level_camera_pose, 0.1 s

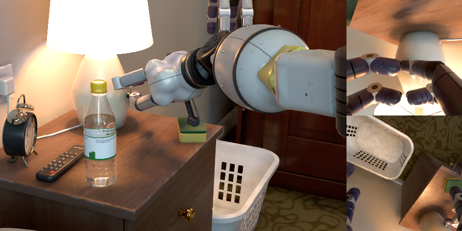R 158 340 1573, 0 100 0, 8 0 -100, 202, tips 29 -117 235, 29 116 235, -29 116 235, -29 -116 235. L -78 448 1360, -56 47 68, -77 0 -64, 0, tips 0 -1 234, 29 -18 173, -29 -18 173, -29 18 173. Camera 545, 1 35 94, 100 -2 0
R539585643500600500508500400202t500500500i500500500m500500500r500500500 L480612590444547568423500436000t500500500i500500500m500500500r500500500

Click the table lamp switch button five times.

L482612589444547568423500436000t500503501m500499500
